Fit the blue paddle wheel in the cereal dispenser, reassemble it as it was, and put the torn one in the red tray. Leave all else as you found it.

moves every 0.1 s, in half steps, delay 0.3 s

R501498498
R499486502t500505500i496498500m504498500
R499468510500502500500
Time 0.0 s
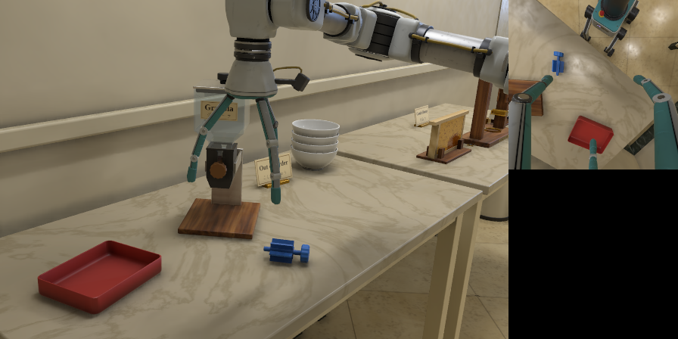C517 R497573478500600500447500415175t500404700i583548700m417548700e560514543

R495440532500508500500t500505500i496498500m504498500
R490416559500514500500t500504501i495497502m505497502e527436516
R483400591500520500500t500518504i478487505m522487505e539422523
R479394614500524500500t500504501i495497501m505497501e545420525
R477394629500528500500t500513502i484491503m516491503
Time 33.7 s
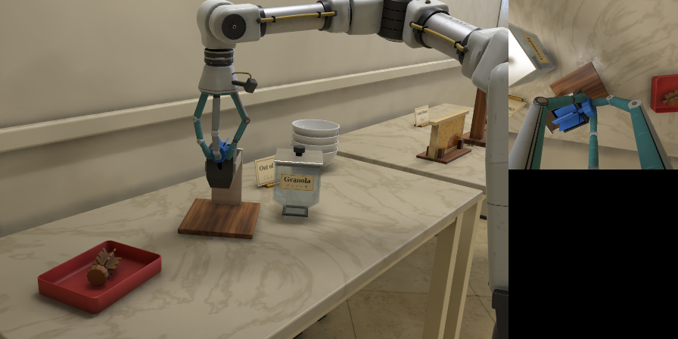C517 R480584544501600508410505457021t500479699i503503694m480513699e571503542

R501530498
R501520496
R501512496
hold
hold
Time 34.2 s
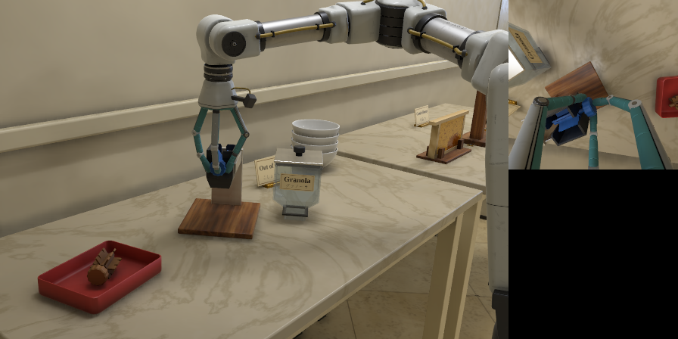C517 R480591544501600508410505457021t500479699i504502694m480513699e571506543

hold
Rt499510497m512487495
R501496498t500499500i500499500m500500501
Ri501501500m499500500
R501492498t500499500i502501500m499500500
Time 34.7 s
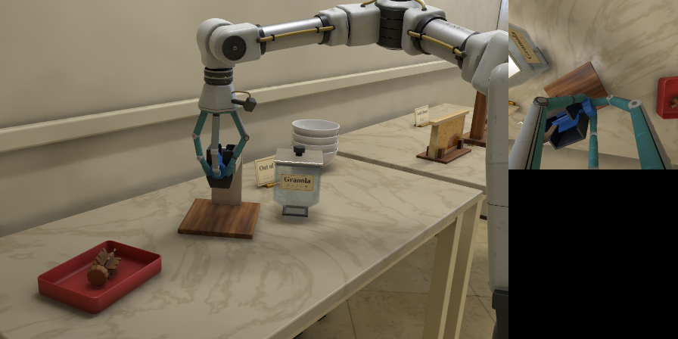C517 R480592544501600508410505457021t500478699i504503694m480513699e571507543

R501480498t500499500i503502500m499500499
R501462498496500501500t500498500m498501500
R502436499493500502500t500491500i514508503m493504500
R502414499489500501500t500489500i518510504m493503500e509470496
R502412499491500502500t500493500i517510504
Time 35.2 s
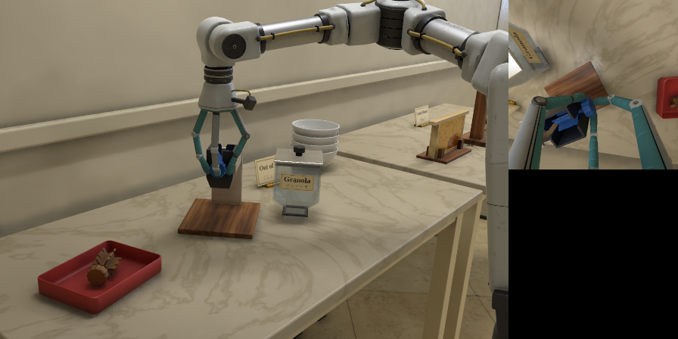C517 R480592544501600508410505457026t500476699i506503694m477514700e571507543

R501426498491500502500t500499500i510506502m499500500
R501450498t500502500i505503501m502499500
R501470498496500501500m502499500
hold
R501490496
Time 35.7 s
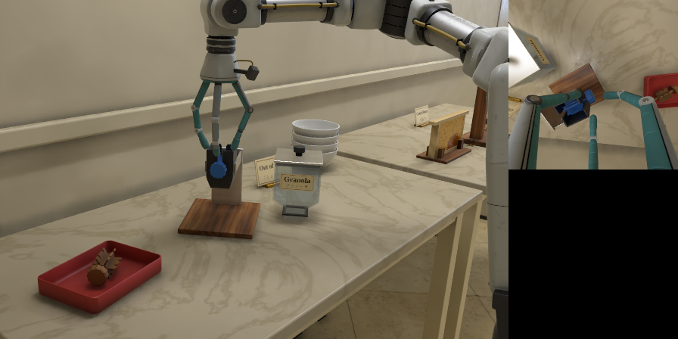C517 R480576543500600502410500457053t500466699i526515699m470517700e573501543

hold
R501496498
hold
hold
R508478502t500494501i506503501m495503500
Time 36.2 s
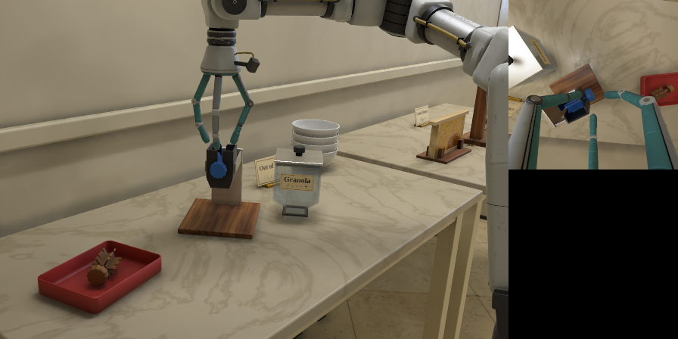C517 R480574543500600500410500457052t500467699i527516699m472516700e573500542

R522460510t500489501i511506501m490506500
R556444532t500484500i515508500m486508500
R593444555t500483500i515509500m484509500e585486523
R624458576500502500500t500483500i515509500m484509500e616496530
R642472587t500483500i515509500m484509500e626508531
R649492591500504500500t500483500i515509500m485508500e633526528
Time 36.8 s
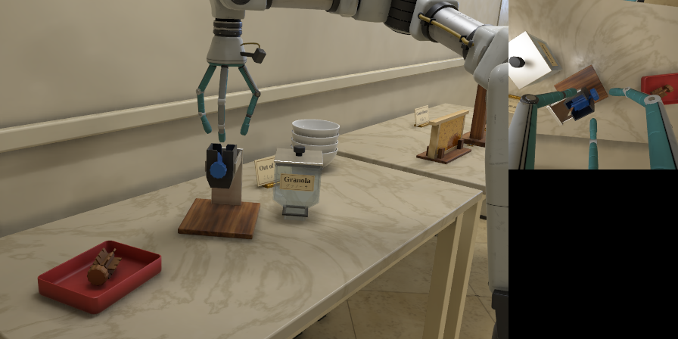C517 R485568547499600500410500457080t500453700i540523700m460523700e576499543

R649504593t500483499i516509499m485508499e631534522
R640524586501504498500t500483499i516509499m485509499e616540515
R623540573t500483500i515509500m485509500
R586550551i510506500
R550550528i505503500m495503500
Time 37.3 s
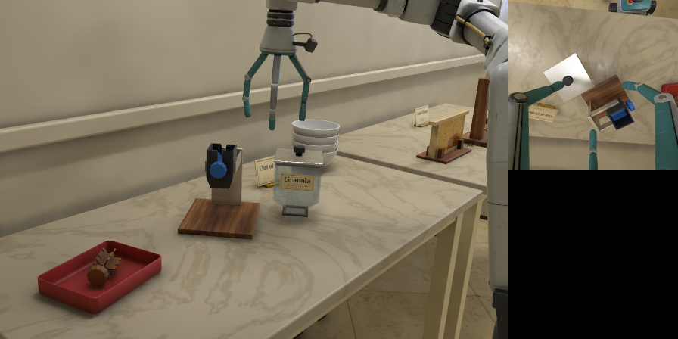C517 R513565565499600500409499458137t500425700i564537700m436537700e602501549

R520540510t500499500
R506528502
hold
hold
hold
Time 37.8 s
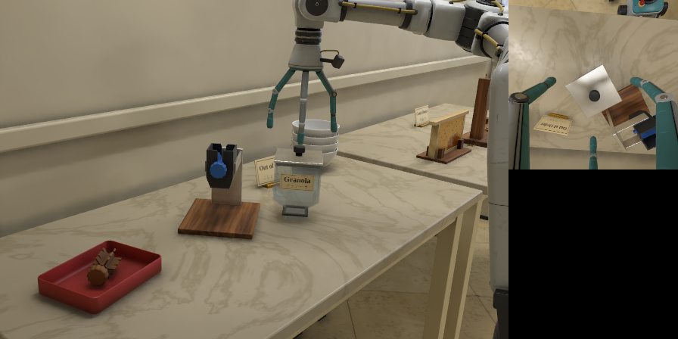C517 R528574574500600500409500459166t500411700i577545700m423545700e617508550

R501498496
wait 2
R497514495
R495534495500502500500
R495562495
R495580495e499522504
R497590495e497522503
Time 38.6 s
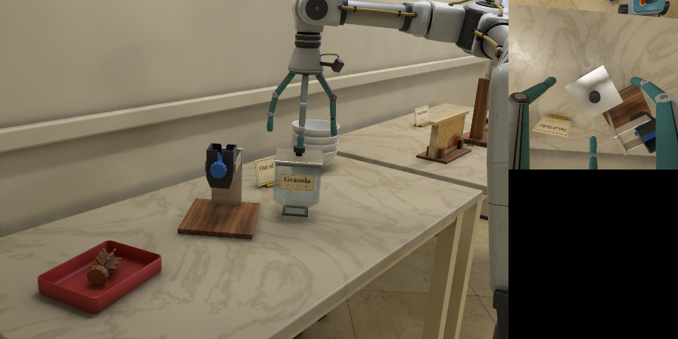C517 R528576574500600500409500459166t500411700i577545700m423545699e617509551

R499592498
R501580496
R501564498
R501538496
hold
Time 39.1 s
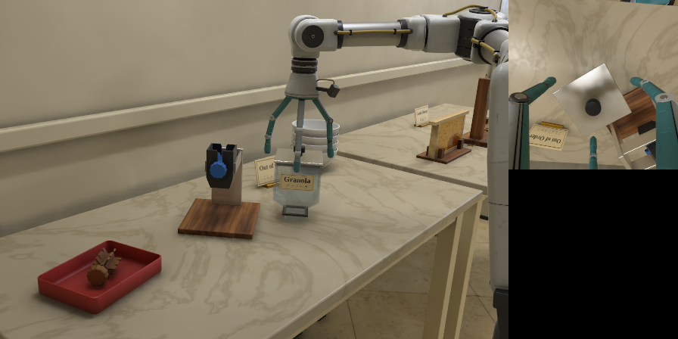C517 R527592574500600500408500460166t500411700i577545700m423545699e616513551

hold
hold
hold
Rt500505500i496497500m505497500
R501496498t500511500i491494500m510494500
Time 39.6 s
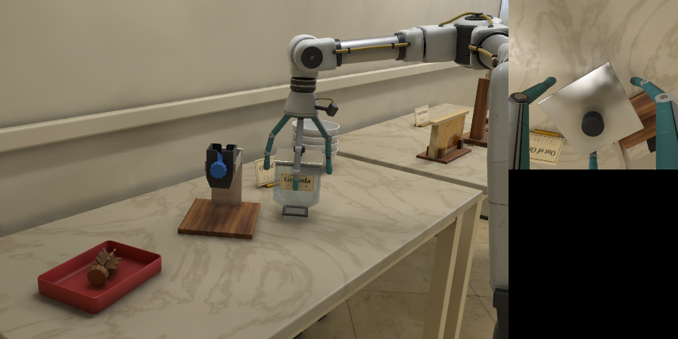C517 R527601574500600500408500460166t500411700i577545700m423545699e616516552

Rt500511500i490494500m510494500
Rt500511500i490495500m510494500
Rt500511500i490495500m510494500
Rt500511500i490494500m510494500
Rt500511500i490494500m510494500
Rt500498500i490494500m499500500
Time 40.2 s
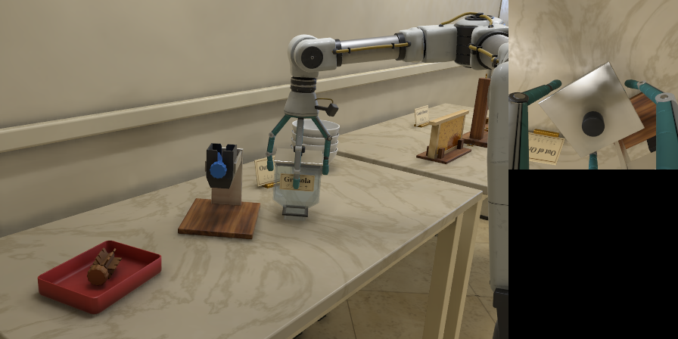C517 R527601574500600500408500460143t500422700i567539700m433539700e616516552

Rt500504501i495497501m507494501
Rt500515500i485492500m520486500
Rt500528499i475486498m534480498
Rt500529499i471484497m536478497
Ri472483497m535475497
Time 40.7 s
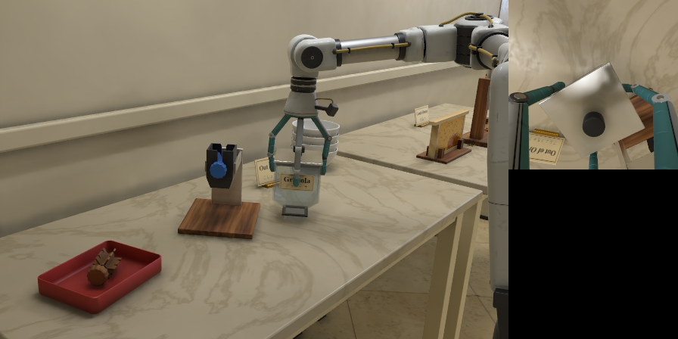C517 R527601574500600500408500460120t500430700i553530700m441534700e616516552

Ri472483497m534474497
Rm534473497
Ri472484497
hold
hold
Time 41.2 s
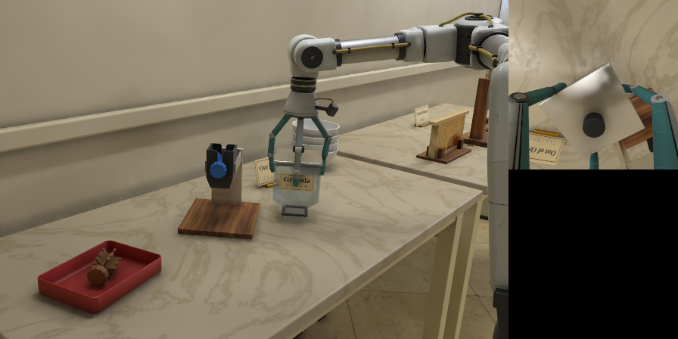C517 R527601574500600500408500460116t500434699i551530700m443536699e616516552

R501476496m534473497
R499452496
R495408495
R489372493m533472497
R478346488e475448493
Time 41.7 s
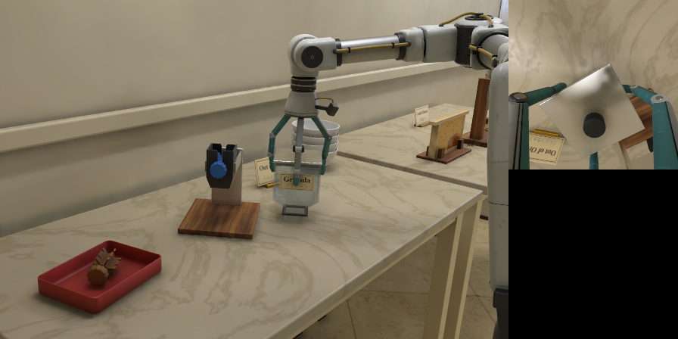C517 R527600574500600500408500460116t500434699i551530700m443535699e616516552

R465336484e458440493
R444336476e437432489
R426344469500502500500i473484497m532473497e417432485
R402362463e394432479
R382382455e375438472
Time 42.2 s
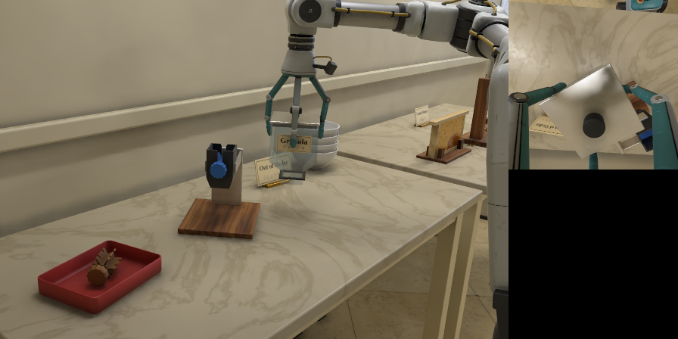C517 R523574572500600500408500460116t500433699i550530700m442534699e614508551

R366404451e361444462
R359424447e355456454
R367454449500502500500e366472451
R386482454e386490456
R422510468e425504471
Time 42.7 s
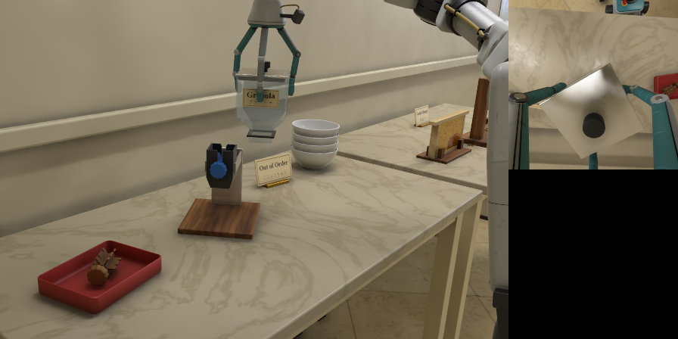C517 R504550566500600500408500461116t500433699i550530700m442534699e592494546

R455526483i475484497m532472497
R483528493501500502500
R497520497
R501510496
hold
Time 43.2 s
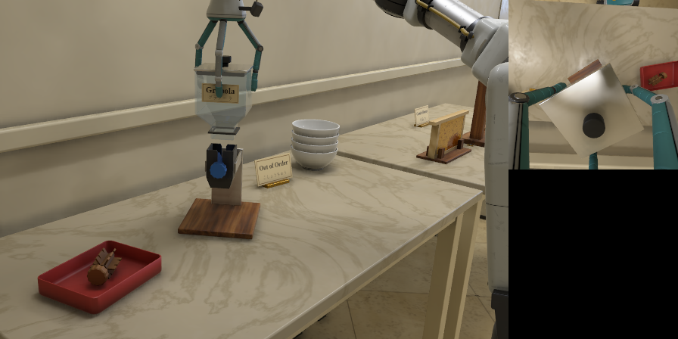C517 R482547558500600499408500462116t500433699i550530700m442534699e571491538

hold
Rt499527500i476485498
hold
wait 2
Rt499527500i477485498
R502494494
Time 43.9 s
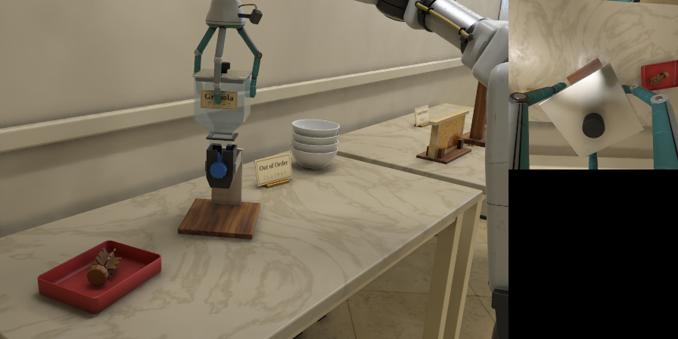C517 R481551558499600500408499461116t500433699i550530700m442534699e572492539

Rt499527500i478485498
Rt499527500
Rt499527500
Rt499527499i478485498
Rt499527499
Rt499527500i479485498
R501496496t499528500i479486498m533472497
R501500496500498500500t498528500
R502506494500496500500t498528500
R502510494t498528500m532472497
R501510496t498528500i480486499
R503510497t498528500
R503510497t498528500
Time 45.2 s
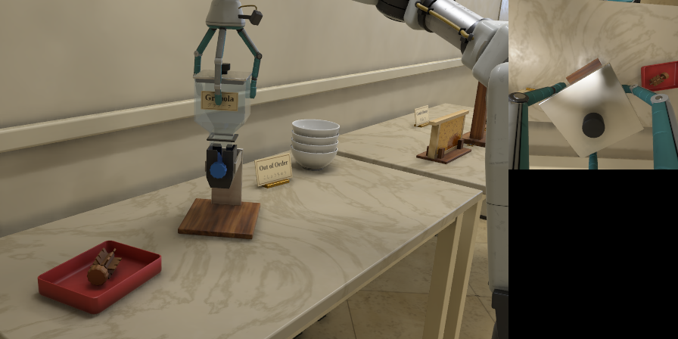C517 R481552558500600500408499460116t500433699i550529700m442533699e572493539

R501510496t498528500
R501510496t498528500i480487498
R501512496t498528500
R503508497t498528500i481487498
Rt498528500
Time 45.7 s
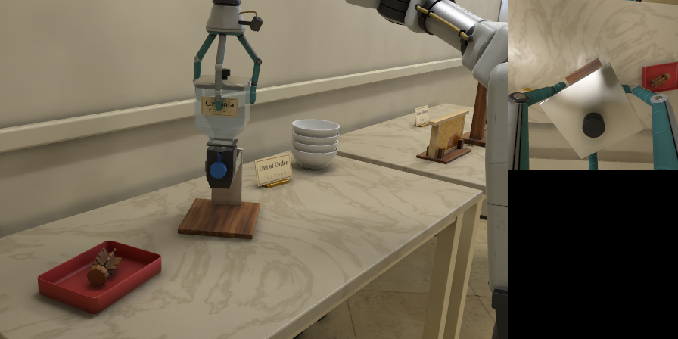C517 R481555558499600500408499460116t500433699i550530700m442534699e572494540

R501498496t498528500
Rt498527500m531472497
Rt498528500
Rt498528500i482487499
R503498497t498521500i486490499m525480499
Rt499507501i495497500m508493501
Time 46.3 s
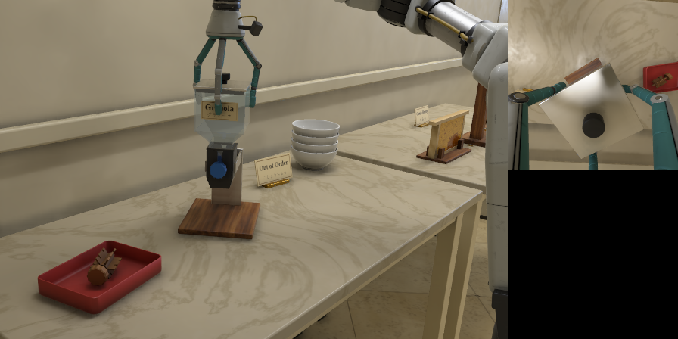C517 R481557558499600500408499460116t500433699i550530700m442534699e573495541

R503496497t500499500i501500500m499500500
R501494496t500498500i501500500m499500500
R501492496t500498500i502500500m499500500
R501482496t500498500i502501500m499500500
R501466496t500495500i506503500m496502500
R501438496t500491500i514508500m490505500e490474485
R501412496t500487500i518510500m486507500
R501388496t500485500i518510499m485508500
R502376494i512506499m492505500
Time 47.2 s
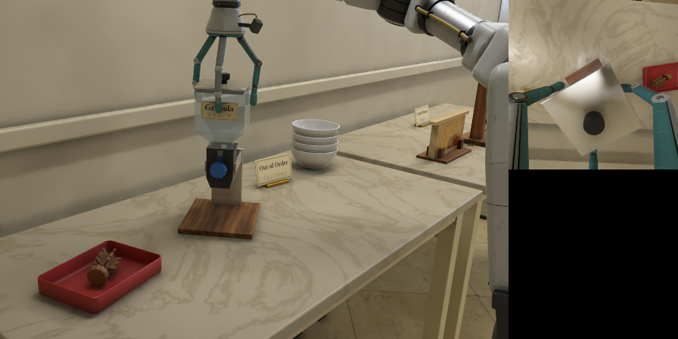C517 R482555558499600500408499460125t500428699i554532700m438536699e572495540

R501390496t500496500m498501500
R501414496i502501500e471466469
R503450497
R503474497
hold
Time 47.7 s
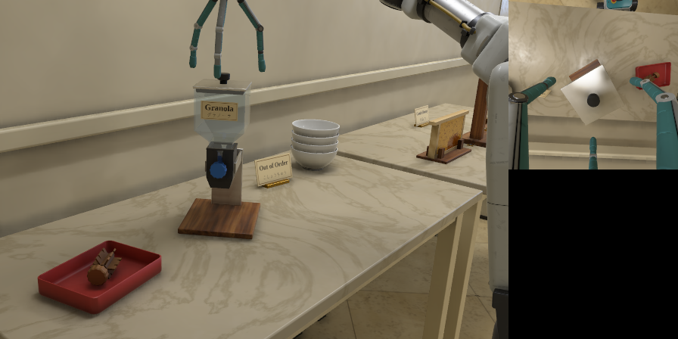C517 R481534558499600500408499460167t500410699i577544699m422545699e568486535

hold
hold
hold
hold
hold
